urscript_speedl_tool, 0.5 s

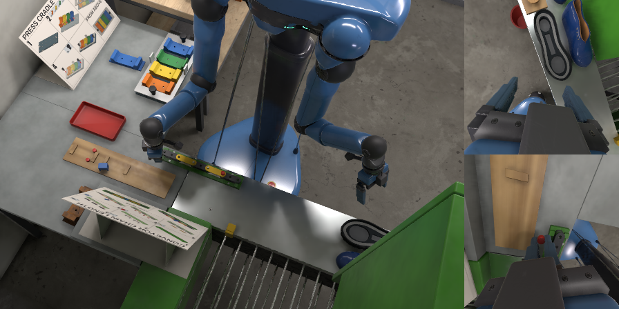R -225 1514 712, -1 100 0, -1 0 100, 14. L 531 1395 538, 23 93 -29, -79 1 -61, 94. Base. Camera 1589, 3 90 43, 100 -4 0

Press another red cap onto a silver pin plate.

speedl(in_tool([-0.229, -0.031, -0.001, 0.02, 0.00, 0.00]), a=5) # right
rq_move(255) # right
speedl(in_tool([0.000, 0.000, 0.000, 0.00, 0.00, 0.00]), a=5) # left
rq_move(0) # left
set_base([0.000, 0.000, 0.000])
